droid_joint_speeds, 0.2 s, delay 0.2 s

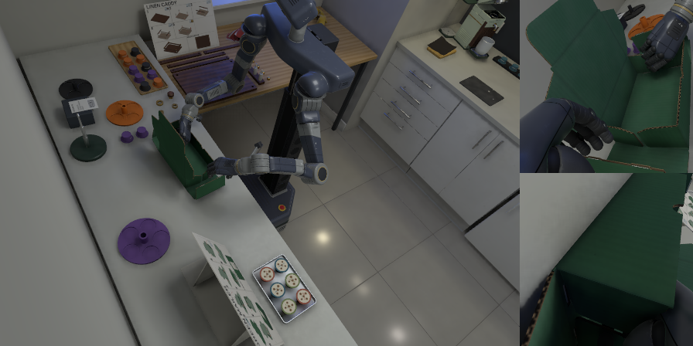R joints 56 15 -74 94 45 -40 -106, 552 -72 36, 86 -3 -51, -1 100 -6, 0, tips 18 37 106, 19 51 108, 7 44 63, -10 42 56, -22 42 51. L joints 72 49 -65 100 81 -80 -33, 465 236 148, 4 -20 -98, -66 73 -17, 47, tips 15 -16 125, 21 -77 126, 4 -78 126, -12 -79 121, -28 -81 109. Torso joints 632. Base. Camera 964 964 1334, -43 -44 -79, -84 52 16

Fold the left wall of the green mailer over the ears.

[0.00, 0.00, 0.00, 0.00, 0.00, 0.00, 0.00, 1.00, 0.000, 0.000, 0.000, 0.000, 0.000, 0.000, 0.000, 0.000, 0.000, 0.000, 0.000, 0.000, 0.000, 0.000, 0.000, 0.08, -0.23, 0.21, -0.54, 0.50, -0.13, -1.20, 0.51, 0.000, 0.000, 0.000, 0.000, 0.000, 0.000, 0.000, 0.000, 0.000, 0.000, 0.000, 0.000, 0.000, 0.000, 0.000, 0.000, 0.000, 0.000, 0.00]
